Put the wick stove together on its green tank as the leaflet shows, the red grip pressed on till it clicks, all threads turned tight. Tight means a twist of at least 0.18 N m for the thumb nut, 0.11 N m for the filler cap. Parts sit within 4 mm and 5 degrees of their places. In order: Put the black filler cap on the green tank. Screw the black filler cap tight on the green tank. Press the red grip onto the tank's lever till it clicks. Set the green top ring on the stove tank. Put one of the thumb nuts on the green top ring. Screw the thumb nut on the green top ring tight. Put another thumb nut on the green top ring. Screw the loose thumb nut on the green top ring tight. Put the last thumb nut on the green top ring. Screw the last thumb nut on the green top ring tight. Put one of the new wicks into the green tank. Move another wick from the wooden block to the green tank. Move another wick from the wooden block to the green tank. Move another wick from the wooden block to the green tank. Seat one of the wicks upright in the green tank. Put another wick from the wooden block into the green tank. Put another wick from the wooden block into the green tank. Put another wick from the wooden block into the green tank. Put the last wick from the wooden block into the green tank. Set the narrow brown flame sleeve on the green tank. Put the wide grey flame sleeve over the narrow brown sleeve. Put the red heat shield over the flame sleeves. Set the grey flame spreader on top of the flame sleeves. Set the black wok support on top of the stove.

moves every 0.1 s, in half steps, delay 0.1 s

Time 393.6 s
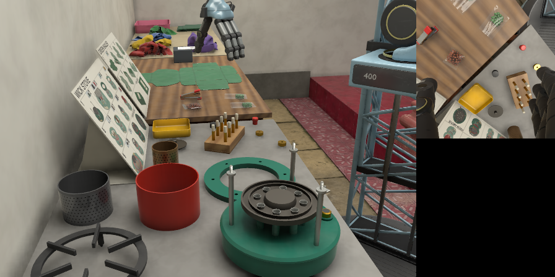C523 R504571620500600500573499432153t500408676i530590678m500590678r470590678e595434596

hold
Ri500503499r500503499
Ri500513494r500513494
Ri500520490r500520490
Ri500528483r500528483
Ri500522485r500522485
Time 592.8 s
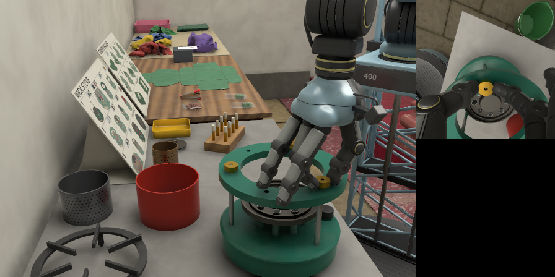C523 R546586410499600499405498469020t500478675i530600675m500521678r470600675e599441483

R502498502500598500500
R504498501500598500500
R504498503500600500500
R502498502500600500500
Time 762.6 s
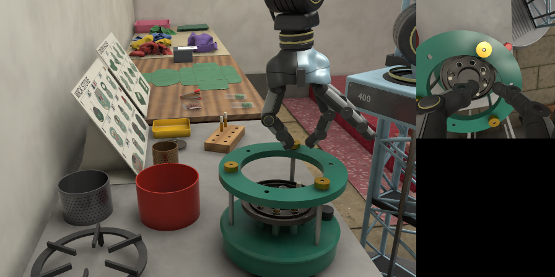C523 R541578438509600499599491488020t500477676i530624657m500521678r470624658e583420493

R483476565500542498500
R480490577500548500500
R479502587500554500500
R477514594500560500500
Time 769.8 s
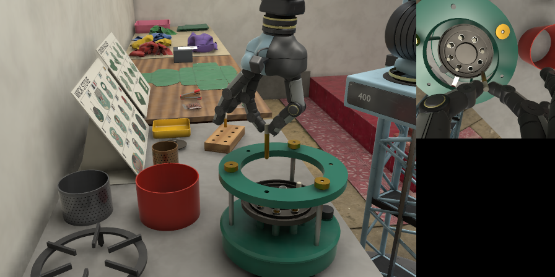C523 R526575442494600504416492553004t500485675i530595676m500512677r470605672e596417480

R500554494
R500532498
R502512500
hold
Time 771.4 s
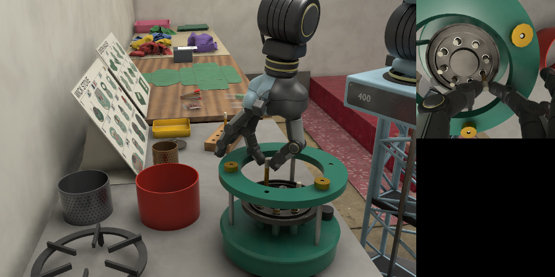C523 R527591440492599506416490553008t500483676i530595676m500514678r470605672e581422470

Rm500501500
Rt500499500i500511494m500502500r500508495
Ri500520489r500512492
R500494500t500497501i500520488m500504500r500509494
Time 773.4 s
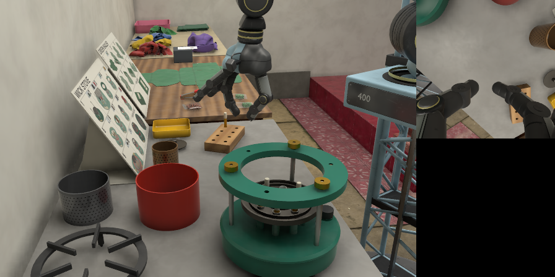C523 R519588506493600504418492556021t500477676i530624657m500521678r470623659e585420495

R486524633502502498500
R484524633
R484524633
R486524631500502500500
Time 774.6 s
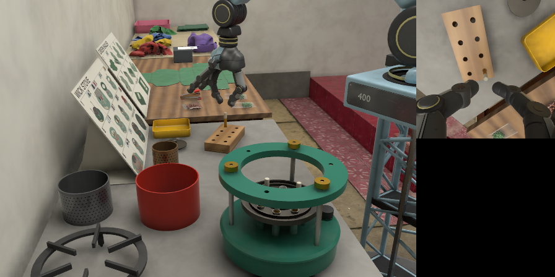C523 R510605580495600502419495559021t500477676i530624657m500521678r470623659e567438539

R498520500
R500506498
hold
hold
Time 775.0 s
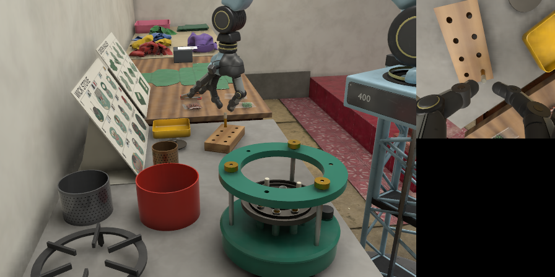C523 R510608581495600503419494559021t500477676i530624657m500521678r470623659e564441542

R500514498502500502500
R500530498t500501500m500499500r500502498
R500536498t500504500m500496500
R500528500
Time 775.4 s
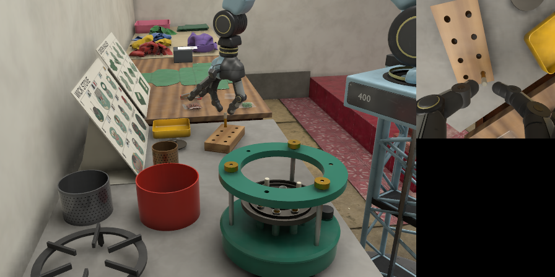C523 R510612580494600504419493559021t500477676i530624657m500521678r470622659e563442543

R502514500t500504500m500496500
Rt500504500m500496500
R500500500t500504500m500496500
Rt500499500m500499500
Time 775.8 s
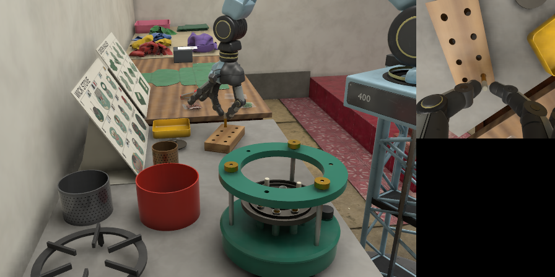C523 R510615580494600504419493559011t500482676i530624657m500516678r470622660e561444545

Rt500507498i500497502m500490496r500501499
Rt500515494i500493506m500477490r500498502
R500496500t500523489i500492506m500468482r500494505
R500484500t500521490i500492506m500470484r500492506
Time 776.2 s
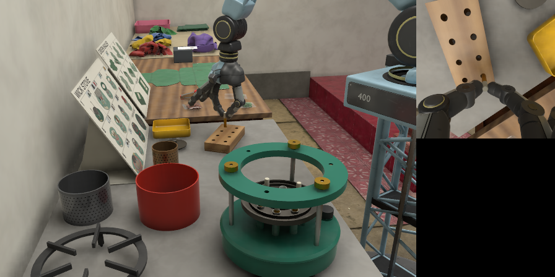C523 R510615580494600504419493559004t500485675i530620660m500511676r470620661e561444545

R500468498t500519491i500492506m500473485r500492506
R503454490t500517492i500492505m500474487r500494504
R506446478500502500500i500492505m500475488r500498501
R510448447500508500500t500516493i500492505m500476488
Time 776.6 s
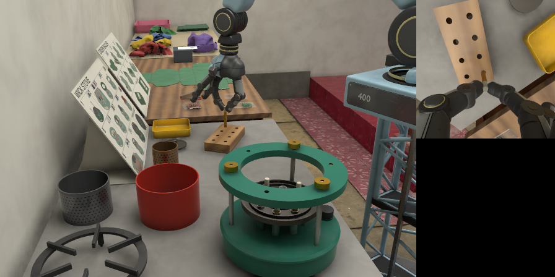C523 R510608579494600504420493559003t500485675i530610668m500511676r470607671e564441542

R515452415500514500500i500492504r500502498
R519456389500516500500t500515493i500493504
R521456379502518500500i500493504m500477489
R522458377500518498500
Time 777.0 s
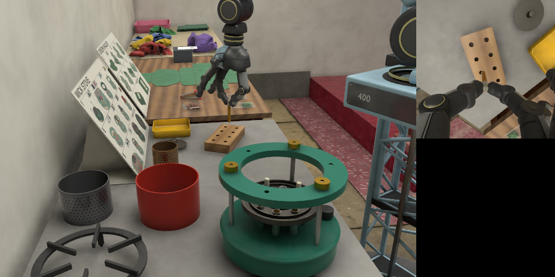C523 R514598561494600505426492566003t500485675i530601673m500511677r470602674e569432527

R522458375500518498500t500515494i500494503e545462417
R521458379500518498500e554464430
R523458381500518500500
R521460379500516500500m500478490
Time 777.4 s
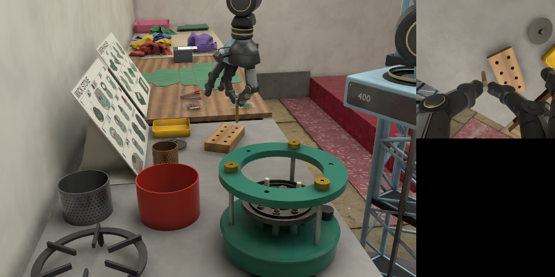C523 R518590539494600507434491575003t500485675i530596676m500511677r470602674e578423509

R521460379498516498500t500514494m500479490r500506496
R522458377498518498500t500513494m500480490
R520458377500518500500m500480491
R522458373500518500500t500512495m500481491
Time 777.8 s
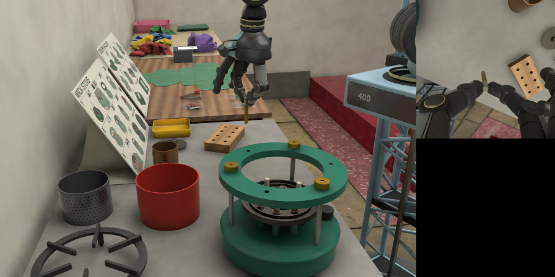C523 R523581511495600509445490583004t500485675i530595676m500512677r470602674e591418496

R522456373498518498500
R522456373498518498500
R522458375498518498500
R520460375498518500500
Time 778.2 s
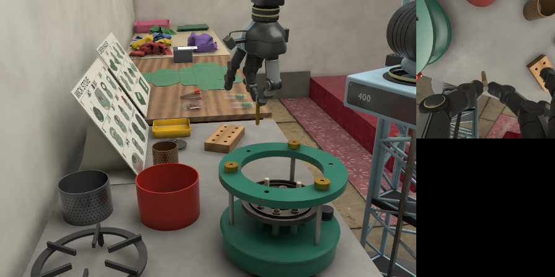C523 R528572486496599510457489590004t500485675i530595676m500512677r470603674e604415489

R520466377498518500500
R517476383498516498500
R516488393498514498500
R513500407498514498500
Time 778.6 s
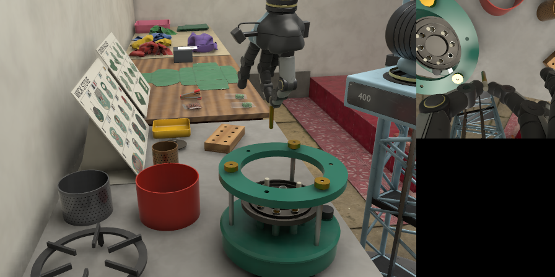C523 R532565461497599511468489594004t500485675i530595676m500512677r470603674e610415486

R514512421498512498500
R509526435498510500500
R506538446498506500500
R505552460498504500500
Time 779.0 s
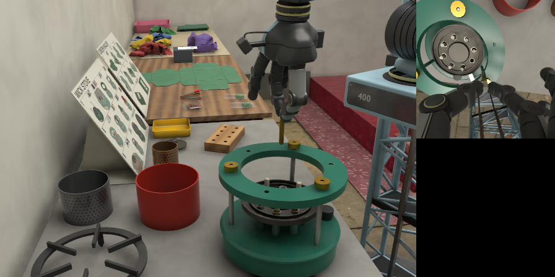C523 R535569446498599512476488596004t500485675i530595676m500512677r470603674e604415482

R504562472498504498500
R503564484
R500556494
R500536500
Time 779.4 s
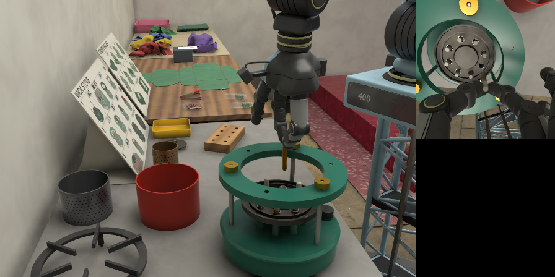C523 R535581441500599511478489597004t500485675i530595676m500512677r470603674e592418476

R500514500500500502500
hold
hold
hold
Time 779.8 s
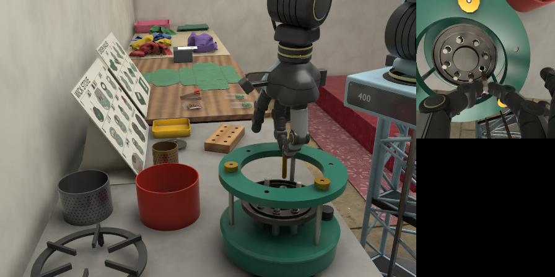C523 R536584441499599511478489597004t500485675i530595676m500512677r470603674e588420474

hold
R500512502496500502500
R500526504492500503500
R502528506
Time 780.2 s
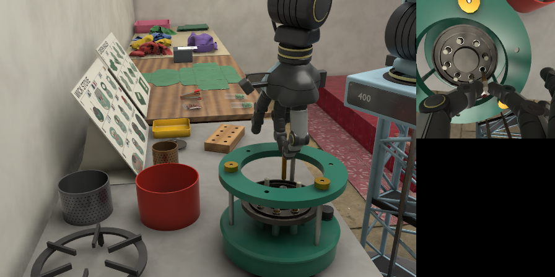C523 R535586441498600510479490597004t500485675i530595676m500512677r470603674e588420474

R502520504t500509496m500486494r500504497
R500514500t500503499m500495498r500502499
R500514500t500499500m500501500r500501500
R500508500
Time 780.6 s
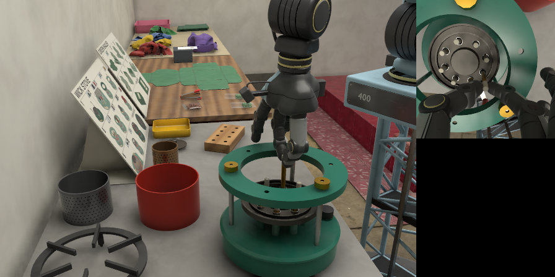C523 R535590441498600508478492597005t500484675i530595676m500513677r470602674e584421473

Rt500499500
Rt500499500m500500499r500499500
Rt500498500i500505498m500501500r500504498
Rr500503499
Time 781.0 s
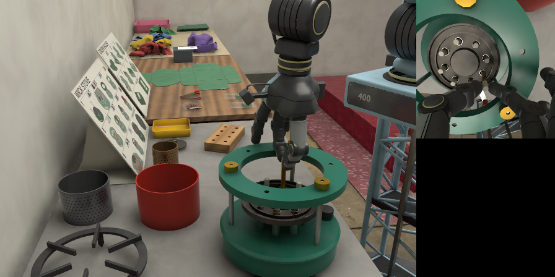C523 R535591441498600508478492597008t500483676i530595676m500514677r470602674e583421472

Ri500505498m500501500r500501500
Ri500510494m500501500r500507495
Ri500516490m500502500r500508494
R500496500t500499500i500518488m500502501r500515489
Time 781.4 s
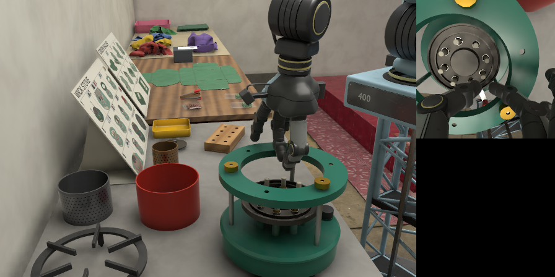C523 R535591441498600508479492597011t500482675i530604672m500515677r470608671e583421472

R500486500i500515489
R498472502i500509493r500510492
R494462506498500500500i500506495r500506495
R491460509i500504497
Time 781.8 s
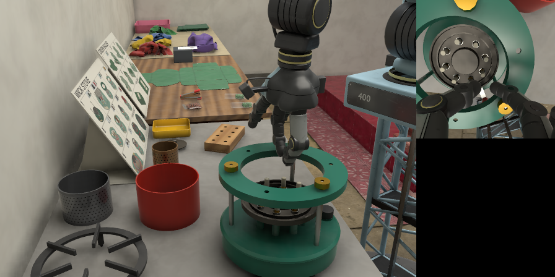C523 R535587442498600508479492597013t500481676i530621660m500517678r470621660e586420473

R487466513r500502498
R487476511
Rr500502498
R498498502r500503497
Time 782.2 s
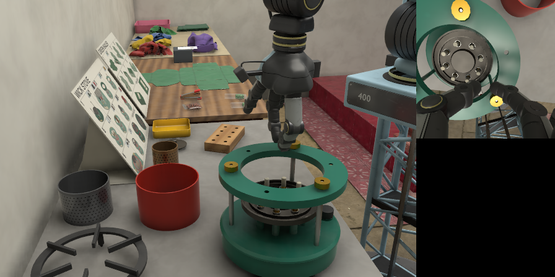C523 R533581444498600507479493597013t500481676i530624657m500517678r470622659e592418477

hold
hold
Rt500497502i500499501m500503501r500502498
Rt500481507i500492507m500519506r500495504
Rt500460507i500480514m500542506r500488509
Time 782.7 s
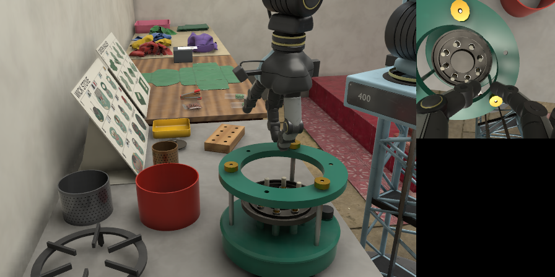C523 R533581444498600507479493597017t500479677i530624658m500519679r470621660e592418478

Rt500442502i500473517m500553503r500479513
Rt500446495i500474514m500554494r500477512
Rt500463494m500536493
Rt500480495
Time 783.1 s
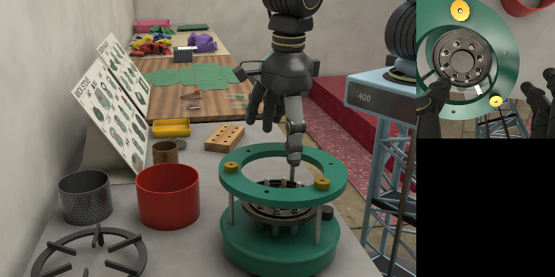C523 R533581444498600507479493597133t500423681i530595676m500578682r470595678e592418478

Rt500488496r500498500
hold
R498494506t500500498i500496500m500498499r500497500
R489484513t500505499i500492500m500494500r500493500
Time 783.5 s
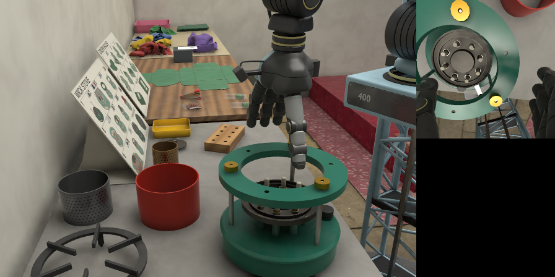C523 R533581444498600507479493597153t500408676i530591678m500590678r470590678e592418478

R474480528500498500500t500509500i500490501m500491500r500491500
R452490548498498500500t500510500i500490500m500490500r500490500
R433500567498498500500t500510500i500490500m500490500r500490500
R417508584498498500500t500508500i500489500m500490500r500490500e452512526
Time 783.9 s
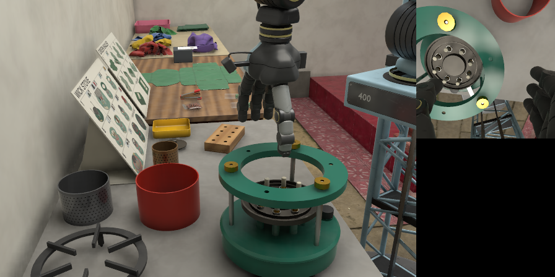C523 R526578451498600506478494597137t500419677i530578678m500578679r470578679e592418480

R411510589498496500500t500507500i500490500m500490500r500490500
R406512595498498500500t500506500i500489500m500489500r500490500
R406512595498498500500t500506500i500489500m500489500r500489500
R411512591498498500500t500507499i500489500m500489500r500489500
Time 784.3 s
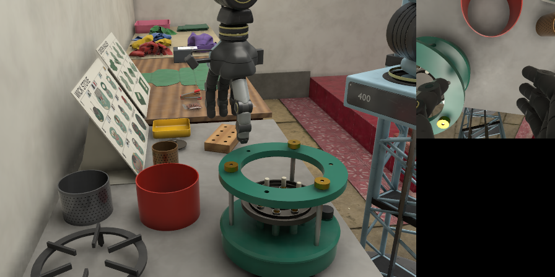C523 R508580469499600504476496597116t500427677i530565678m500565678r470566679e581421485

R410510593498496500500t500508499i500496500m500490500r500489500
R408512593t500509499i500495500m500496500r500496500
R409514591498498502500t500509500i500496500m500496500r500496500e438532547
R413518585498498502500t500510500e438534549
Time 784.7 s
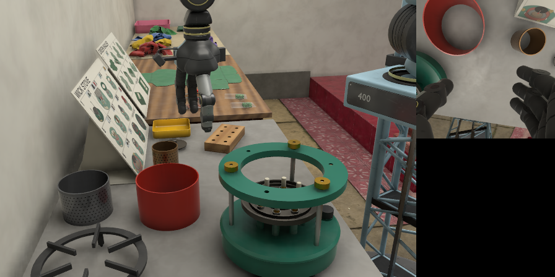C523 R489583488500600502473498596097t500436676i530557678m500556678r470556679e568426493

R421522582498498502500t500505501i500497500m500495500r500495500e440538546
R430530571500498500500t500499500i500499500m500499500r500500499e441538537
R443538558500498500500t500500499r500500499
R452546546t500501500i500499500m500500499r500499500
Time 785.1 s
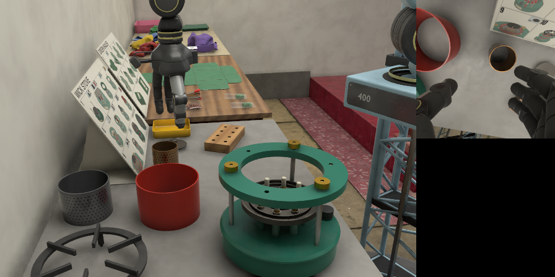C523 R473588504501600500472500596089t500441676i530554678m500553678r470553678e555434502

R463556537500498502500t500514499i500493499m500494499r500493500
R472564526t500501500i500499500m500501500r500500501
R483568517500500502500t500501500i500501500r500502500
R491558507
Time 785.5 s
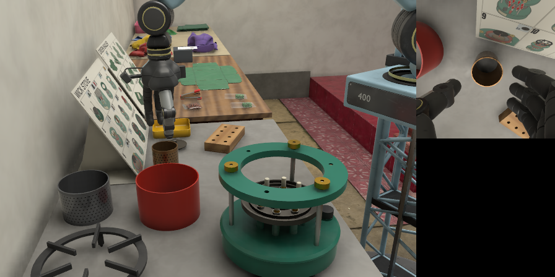C523 R466600512501600500471500596082t500446676i530551678m500551678r470551678e544443508

R500542502i500502500
hold
hold
R500498500
